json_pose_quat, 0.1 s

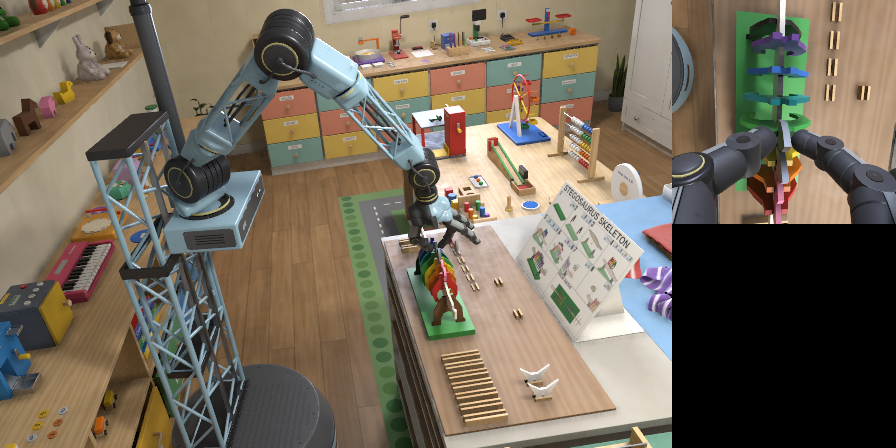R 699 -3 217, 11 23 -97, 98 14 14, 13, tips 0 -19 175, 30 112 167, 0 17 177, -30 110 168. Camera 612 -1371 1071, -12 87 -48, 99 7 -12
{"arm": {"position": [0.699, -0.003, 0.217], "rotation": [0.034, -0.645, -0.754, -0.121], "gripper": 0.013, "thumb": [0.000, -0.019, 0.175], "index": [0.030, 0.112, 0.167], "middle": [0.000, 0.017, 0.177], "ring": [-0.030, 0.110, 0.168]}}

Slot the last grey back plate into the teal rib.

{"arm": {"position": [0.700, 0.004, 0.244], "gripper": 0.019, "thumb": [0.000, -0.023, 0.176], "index": [0.030, 0.123, 0.159], "middle": [0.000, 0.020, 0.178], "ring": [-0.030, 0.123, 0.159]}}
